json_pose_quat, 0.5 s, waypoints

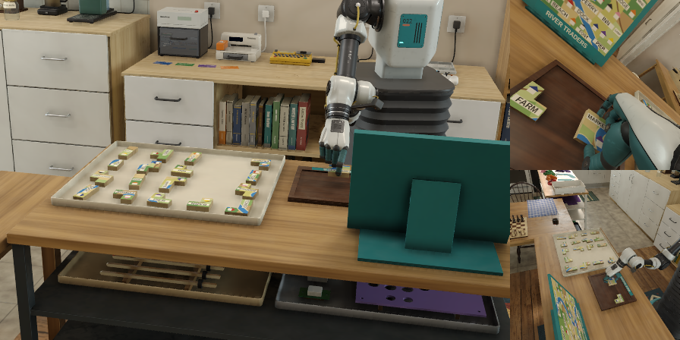R 586 -304 48, -1 0 -100, 97 -22 -1, 33, tips 15 14 112, 16 79 112, 6 45 63, -10 42 56, -22 42 51. Base. Camera 2340 -663 708, -93 7 -35, 6 100 3
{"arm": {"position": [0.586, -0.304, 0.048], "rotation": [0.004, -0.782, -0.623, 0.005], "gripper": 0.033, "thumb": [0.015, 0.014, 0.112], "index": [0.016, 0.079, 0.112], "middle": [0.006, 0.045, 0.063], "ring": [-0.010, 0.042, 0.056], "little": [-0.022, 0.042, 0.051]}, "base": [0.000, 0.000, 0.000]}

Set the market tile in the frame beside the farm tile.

{"arm": {"position": [0.599, -0.246, 0.034], "rotation": [0.004, -0.783, -0.622, 0.004], "gripper": 0.017, "thumb": [0.016, 0.025, 0.110], "index": [0.017, 0.068, 0.109], "ring": [-0.011, 0.043, 0.056]}, "base": [0.000, 0.000, 0.001]}
